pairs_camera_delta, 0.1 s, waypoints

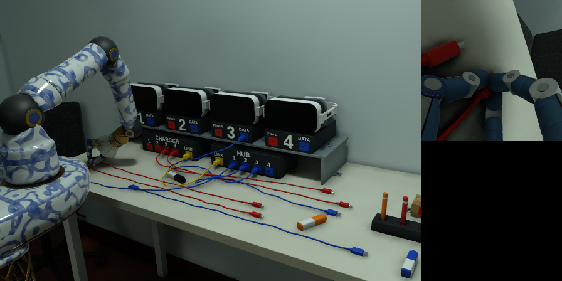R -465 73 1691, -73 47 50, 4 -69 72, 4, tips 0 -11 145, 4 2 142, -10 9 146. Base. Camera 612, -6 -94 -33

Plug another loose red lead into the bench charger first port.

position x=+0 y=-11 z=-3 rotation rx=-0.1 ry=-0.2 rz=-0.3 grip=-4 thumb thumb_x=+0 thumb_y=+11 thumb_z=-6 index index_x=-9 index_y=-5 index_z=-6 middle middle_x=+14 middle_y=-14 middle_z=-10 | base forward=+0 left=+1 turn_left=+0.0
